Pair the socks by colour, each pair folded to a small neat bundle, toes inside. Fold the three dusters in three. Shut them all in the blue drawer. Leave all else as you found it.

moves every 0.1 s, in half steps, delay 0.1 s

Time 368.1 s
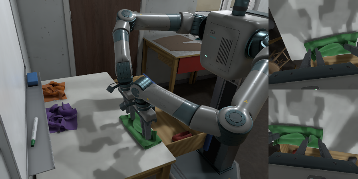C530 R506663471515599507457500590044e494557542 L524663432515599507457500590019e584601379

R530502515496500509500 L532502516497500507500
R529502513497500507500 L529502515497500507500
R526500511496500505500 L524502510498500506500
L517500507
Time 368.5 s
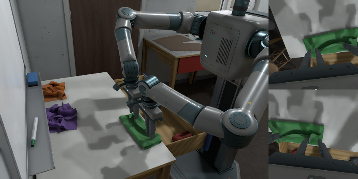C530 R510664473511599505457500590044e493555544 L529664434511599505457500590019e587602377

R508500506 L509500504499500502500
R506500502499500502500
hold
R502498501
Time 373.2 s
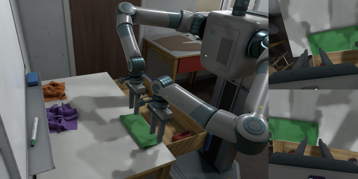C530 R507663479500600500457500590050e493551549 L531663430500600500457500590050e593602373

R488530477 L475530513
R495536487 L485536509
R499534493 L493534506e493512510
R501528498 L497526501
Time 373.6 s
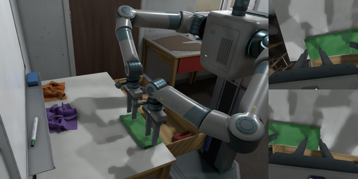C530 R505668476501600501457500590050e493555546 L528669432500600500457500590050e591605375

R500520500 L500518500499500502500
hold
L502504501
hold
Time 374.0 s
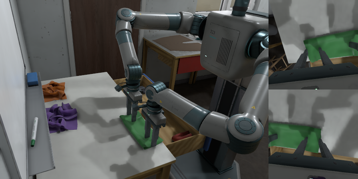C530 R505671476500600500457500590050e493557546 L528671431500600500457500590050e591605375

hold
R502500501499500502490 L501502503500500500490
R503500499499500502490 L501500503500500500490
hold
R503502499500500500503 L501500503500500500503
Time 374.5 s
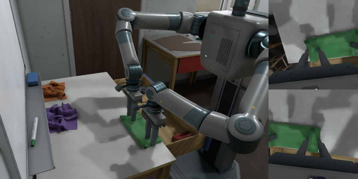C530 R505671475500600500457500590040e493557546 L528671432500600500457500590040e591605375

R502500501500500500495 L501500503500500500495
R503500499 L500500504
R503500499498500499490 L500500504500500500492
R503500497 L499500506
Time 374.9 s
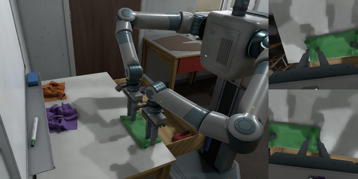C530 R505671475500600500457500590028e493557545 L528671432500600500457500590027e591605376

R503500497498500499491 L498500506500500500492
R504500495500500500500 L497500507
R504502495500500500494 L498502506500500500493
L499502506
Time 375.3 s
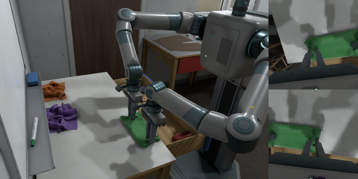C530 R506671474500600500457500590014e493557545 L527671433500600500457500590014e590605376

R503502499500500500493 L500502504500500500494
R503502497
L502502501
L502502501
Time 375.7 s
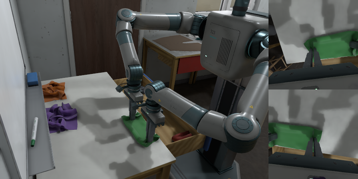C530 R506671473500600499457501590005e493557544 L527671434500600500458500591007e590606377

R501500503
L502502501
hold
hold
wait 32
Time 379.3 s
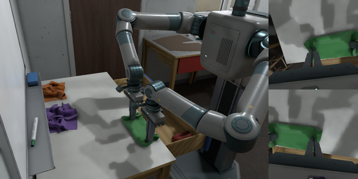C530 R507671473500600499457501590005e493557544 L527671434500600500458500591007e590606377

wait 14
R503488503e502486496 L502488501
R503472503e502480496 L504472502
R505456504 L506456502
R508444506502500501495 L509446504498498499495
R515444511 L518444510
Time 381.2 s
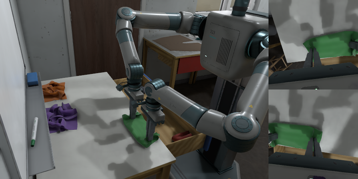C530 R507667473500600499457501590005e493553545 L527667434500600500457500590005e589603376

R523446517 L524448515
R535452524 L535450520500500500500
R542454529 L542454525
R544462530 L542460525
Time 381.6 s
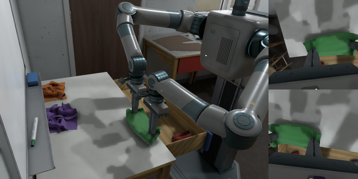C530 R511659475500600500457500590003e494547547 L530659437499600500457500590004e589601375

R537468525 L537470520
R525480517 L527480514
hold
hold
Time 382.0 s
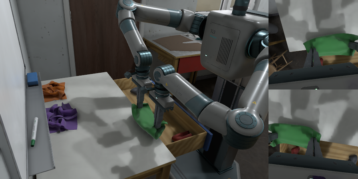C530 R516654479500600500457500590003e494544549 L536654440499600500457499590004e589600375

hold
hold
R515498511e502494501 L516498509e495484496
R530498522e501492503 L531498518e495476491
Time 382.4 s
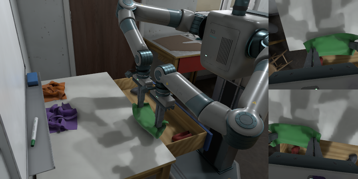C530 R517654479500600500457500590003e494544549 L536654440500600501457499590004e589599375

R549498532e502492505 L551498529e497480492
R563500541e500496504 L563498536
R567500542e500500504 L566500540
R563504541e498502504 L564504539
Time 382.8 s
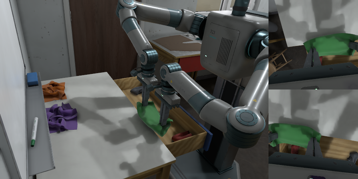C530 R525654484500600500457500590003e494543550 L544654445499600500457499590004e588598374

R554512537e497510501 L555512533
R547522532e497520497 L548524530
R540540528e494536493 L540540524
R535556524e495552487 L534556521
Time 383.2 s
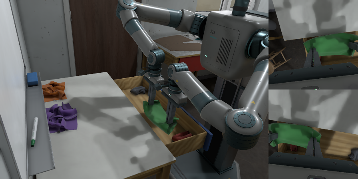C530 R533657489500600500457500590003e494545550 L552657450499600500457499590004e589601375

R528568521e493556486 L528566516
R521572516 L522572514
R512572512 L514572508
R506572507e494580504 L507572505
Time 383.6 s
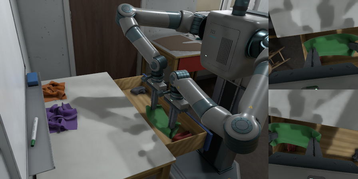C530 R537668492500600500457500590003e493554548 L555668453500600500457500590004e592608377

R502574505e496590514 L504572502
R499574502 L500574500
R499574502 L500574500
R499574502 L501574498
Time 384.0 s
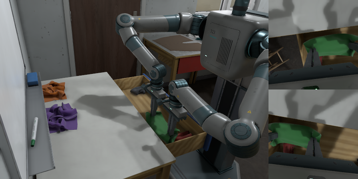C530 R537680492500600500457500590003e493567549 L555680453500600500457500590004e595614378

R501570503e506574507 L501570498
R499568502e507582518 L501566498
R497564501 L499564497e519536512
R497560501 L498558499e518534514
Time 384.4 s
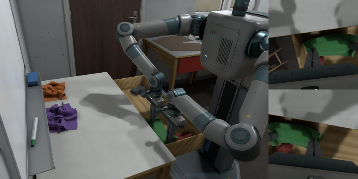C530 R537691492500600500457500590003e494579550 L555691453500600500457500590004e598619380

R497552501 L499552497
R497542501 L499542497
R497528501 L501528498
hold
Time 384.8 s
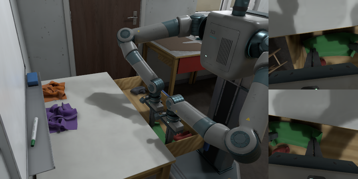C530 R536698492500600500457500590003e495585550 L555698453500600500457500590004e600623381

R499506502
hold
hold
hold
R495500511 L495500507
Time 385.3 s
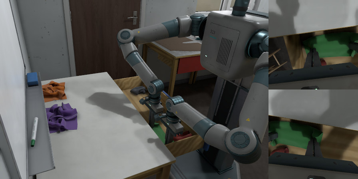C530 R536699492500600500457500590003e495586550 L555699453500600500457499590004e600624381

R489500519 L488500517
R484502526 L483502523
R481504529e499510543 L482502527
R483504525e501516542 L486504522
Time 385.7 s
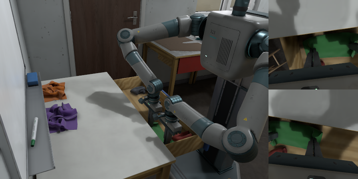C530 R534699495500600500457500590003e494586554 L552699456500600500457500590004e598625384

R488506519e503522538 L490504518
R490506513 L495506511
R496506509 L497506507
hold
